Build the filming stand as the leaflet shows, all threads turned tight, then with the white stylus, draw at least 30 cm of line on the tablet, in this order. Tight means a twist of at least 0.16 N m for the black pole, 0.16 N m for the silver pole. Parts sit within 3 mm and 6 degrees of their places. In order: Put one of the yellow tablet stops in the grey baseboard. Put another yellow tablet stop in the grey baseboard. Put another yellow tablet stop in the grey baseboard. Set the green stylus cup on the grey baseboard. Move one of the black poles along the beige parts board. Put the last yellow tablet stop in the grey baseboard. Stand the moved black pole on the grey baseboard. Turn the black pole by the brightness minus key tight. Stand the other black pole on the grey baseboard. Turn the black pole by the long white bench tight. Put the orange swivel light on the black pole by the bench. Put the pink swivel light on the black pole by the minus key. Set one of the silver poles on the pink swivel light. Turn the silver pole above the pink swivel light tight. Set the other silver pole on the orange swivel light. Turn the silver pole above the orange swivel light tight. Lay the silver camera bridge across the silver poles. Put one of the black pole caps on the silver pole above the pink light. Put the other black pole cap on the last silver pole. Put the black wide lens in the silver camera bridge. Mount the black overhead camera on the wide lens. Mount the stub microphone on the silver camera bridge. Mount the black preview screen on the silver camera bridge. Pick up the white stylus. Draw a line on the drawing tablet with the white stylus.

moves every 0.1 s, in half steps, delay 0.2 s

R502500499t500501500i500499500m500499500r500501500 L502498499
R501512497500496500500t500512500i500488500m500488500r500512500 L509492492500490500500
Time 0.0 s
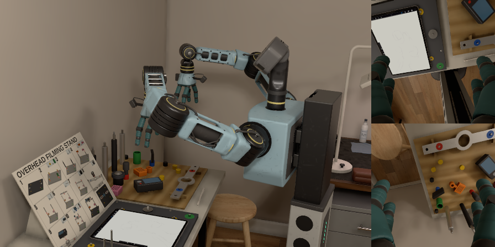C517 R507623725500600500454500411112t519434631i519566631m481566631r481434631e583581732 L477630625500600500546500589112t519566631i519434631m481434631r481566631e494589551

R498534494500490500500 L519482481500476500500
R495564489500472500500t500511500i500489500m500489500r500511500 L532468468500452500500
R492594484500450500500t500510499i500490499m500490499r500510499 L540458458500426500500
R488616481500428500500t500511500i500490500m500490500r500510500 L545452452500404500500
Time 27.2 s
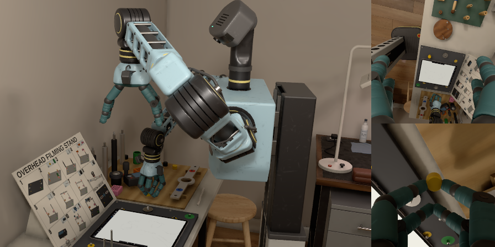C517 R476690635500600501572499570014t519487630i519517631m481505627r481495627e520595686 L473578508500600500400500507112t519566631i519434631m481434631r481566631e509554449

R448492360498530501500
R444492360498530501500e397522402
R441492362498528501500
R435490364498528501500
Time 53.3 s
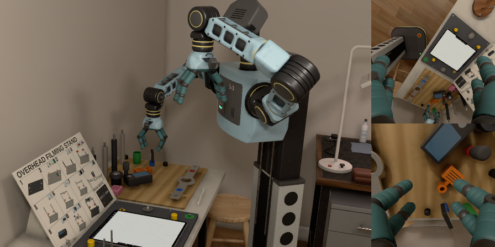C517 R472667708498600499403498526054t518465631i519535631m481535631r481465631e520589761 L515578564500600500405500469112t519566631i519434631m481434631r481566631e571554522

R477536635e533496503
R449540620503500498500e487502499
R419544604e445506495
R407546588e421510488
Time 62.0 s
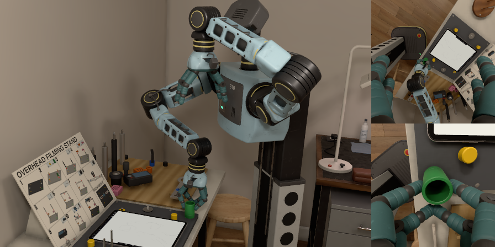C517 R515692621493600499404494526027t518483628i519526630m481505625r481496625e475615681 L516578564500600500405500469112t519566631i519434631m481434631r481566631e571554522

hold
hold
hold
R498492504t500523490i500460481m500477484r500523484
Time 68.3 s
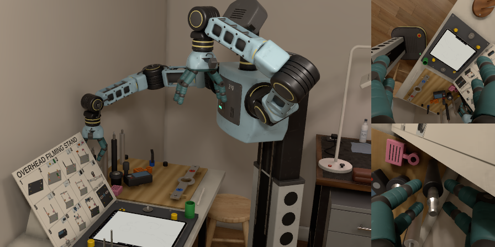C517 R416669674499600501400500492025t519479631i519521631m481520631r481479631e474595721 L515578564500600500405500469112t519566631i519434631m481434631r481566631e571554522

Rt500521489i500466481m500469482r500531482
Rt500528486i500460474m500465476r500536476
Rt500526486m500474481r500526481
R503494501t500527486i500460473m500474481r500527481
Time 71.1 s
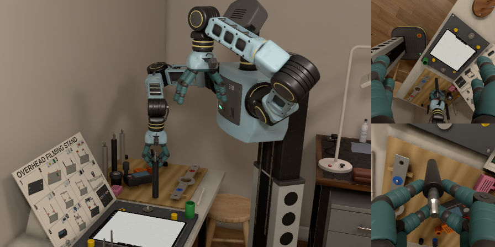C517 R479666655499600501400499492017t519483629i519517630m481505626r481495626e478595730 L515578564500600500405500469112t519566631i519434631m481434631r481566631e571554522

R501514502499500503500
R501508502
hold
hold
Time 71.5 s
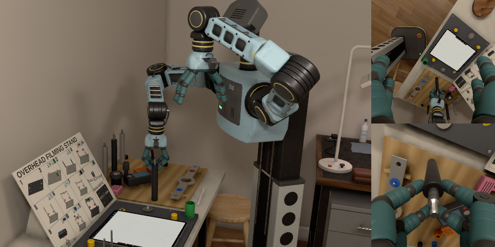C517 R478669655498600500400498492017t519483629i519517630m481505626r481495626e478596729 L515578564500600500405500469112t519566631i519434631m481434631r481566631e571554522

hold
Rt500520491i500468482m500479487r500521487
R501500502t500507497i500488495m500493496r500507496
R501498502t500499500i500501500m500501500r500499500
R503494501t500497500i500503500m500503500r500497500
R503474501501502502500t500495500i500505500m500504500r500496500
R501448502501510502500t500489501i500510500m500515503r500484503
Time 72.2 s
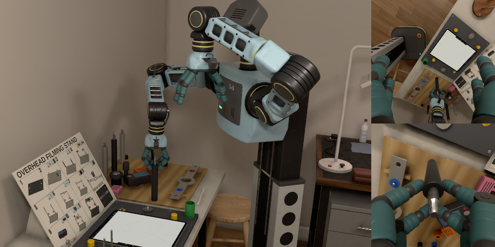C517 R478669655498600500400498492021t519482629i519519630m481507626r481493627e478596729 L515578564500600500405500469112t519566631i519434631m481434631r481566631e571554522

R497412502502538499500m500517504r500483504
R490386504502570499500t500495502i500506501m500516504r500484504e499454503
R481380507503600498500m500511502r500490502e498452504
R467388512505620497500t499500500m500506501r500494501e502454503
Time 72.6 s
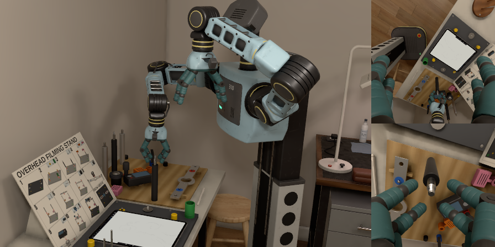C517 R478659655498600501400498505039t519472630i519527631m481520629r481480629e478593730 L515578564500600500405500469112t519566631i519434631m481434631r481566631e571554523

R448408519504628495500
R430432524504632495500
R414464529504632495500m500501500
R404496532503632493500r500499500
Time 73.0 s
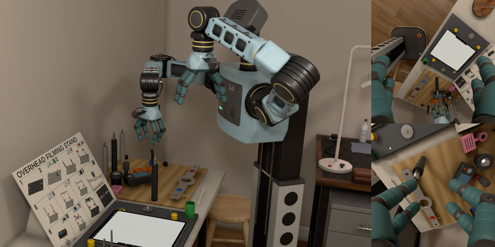C517 R471640657501600503427499568041t518471631i519529631m481527631r481473631e479586732 L515578564500600500405500469112t519566631i519434631m481434631r481566631e571554523

R403522534501632494500
R407540533500632496500e503510505
R412554530501630497500
R415562530499630498500
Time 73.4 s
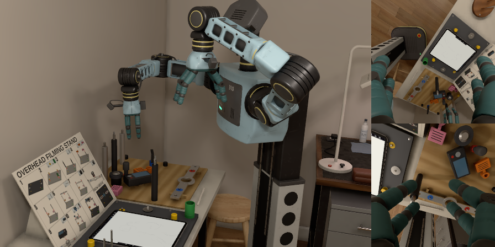C517 R455640663508600501498499600041t518471631i519529631m481528631r481472631e480586733 L515578564500600500405500469112t519566631i519434631m481434631r481566631e571554523

R420568530499630498500
R423572528497632499500
R427576527496632500500
R429578526496632500500e501524497
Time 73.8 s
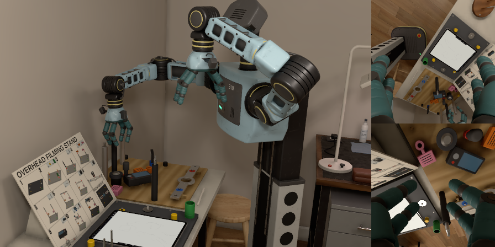C517 R440650668509599493570499572041t518471631i519529631m481528631r481472631e480588734 L515578564500600500405500469112t519566631i519434631m481434631r481566631e571554522

R432580524496632500500e498520494
R434584523497630502500
R437586521495630503500
R440588522496630505500
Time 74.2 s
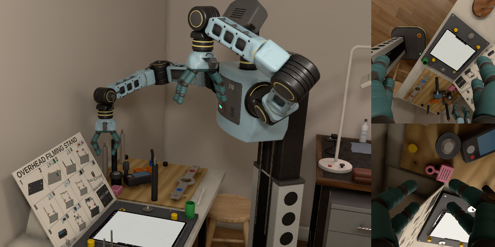C517 R428664672502599487600498500041t518471631i519529631m481528631r481472631e480593733 L515578564500600500405500469112t519566631i519434631m481434631r481566631e571553522

R442592520497628507500
R445594518499618506500
R458586512499590506500
R472570508499560506500
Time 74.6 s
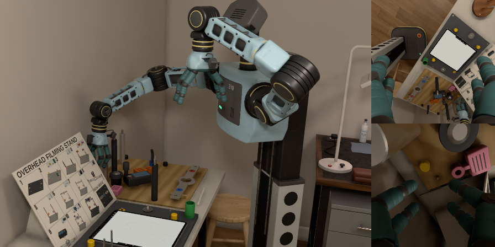C517 R416679676490599488571499429041t518471631i519529631m481528631r481472631e478598729 L515578564500600500405500469112t519566631i519434631m481434631r481566631e571554522

R487544506500530504500
R497520502499512503500
hold
hold
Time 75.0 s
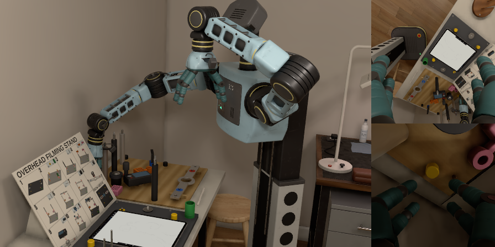C517 R411690678485599492542500409041t518471631i519529631m481528631r481472631e476604723 L515578564500600500405500469112t519566631i519434631m481434631r481566631e571554523

hold
R504516502
R507532503
R507538503501500502500
R506530501
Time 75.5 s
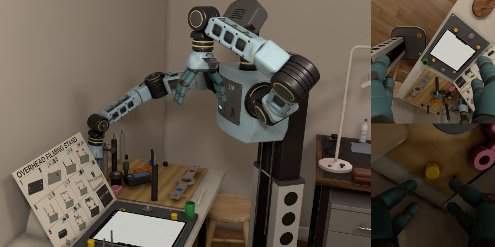C517 R411691678484598492542499409041t518471631i519529631m481528631r481472631e476605723 L515578564500600500405500469112t519566631i519434631m481434631r481566631e571554522

R504518502
hold
hold
hold
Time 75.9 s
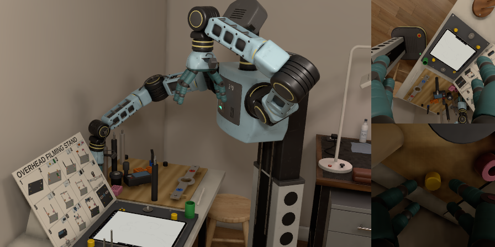C517 R412697678484598493542500409041t518471631i519529631m481528631r481472631e476607721 L515578564500600500405500469112t519566631i519434631m481434631r481566631e571554522

R502500499t500505500i500493499m500495500r500506500
Rt500511500i500487499m500489500r500512500
Rt500511500m500489500
Rt500511500i500489500m500489500r500511500
Rt500510496i500484494m500484494r500516494
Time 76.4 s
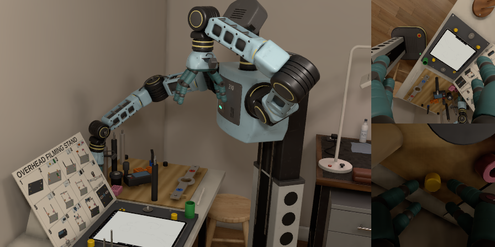C517 R412698678484598493542500409032t518476631i519524631m481524631r481476631e476608721 L515578564500600500405500469112t519566631i519434631m481434631r481566631e571554522

Rt500524487i500463477m500464478r500536477
Rt500536474i500450453m500454456r500546455
R501496502t500537472i500450448m500461458r500540458
R503476501500498500500t501538473i500449446m500460458r500539458
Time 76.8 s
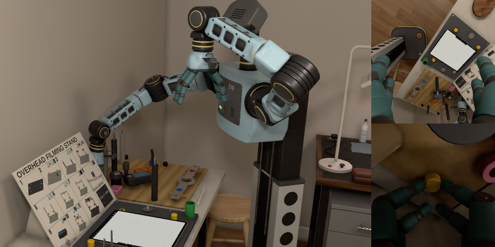C517 R412698678484598493542500409016t518484630i519516631m481510629r481490629e476608721 L515578564500600500405500469112t519566631i519434631m481434631r481566631e571554522

R504448500500496500500i500449445r500539458
R512414497500488500500t501536474
R525390491500482500500e508448542
R546378483502474499500e514444548
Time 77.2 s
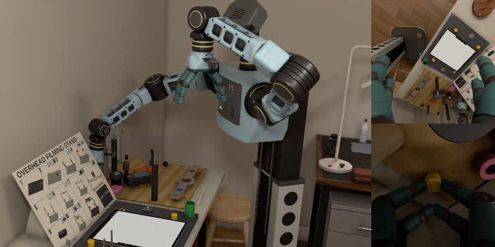C517 R412694678484598493543500410013t519486628i519516630m481504625r481496625e477606723 L515578564500600500405500469112t519566631i519434631m481434631r481566631e571554522

R566382470502470499500e517448546
R586406450501466497500e514460534
R599434432501466497500
R603468416501466497500
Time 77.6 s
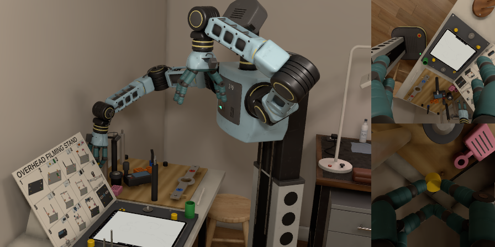C517 R418675675484598491554501416013t519486628i519516630m481504625r481496625e479597731 L515578564500600500405500469112t519566631i519434631m481434631r481566631e571554522

R600496400500466500500
R591522390499466498500
R578538384499466498500
R563550379499466498500i500449444e462524410
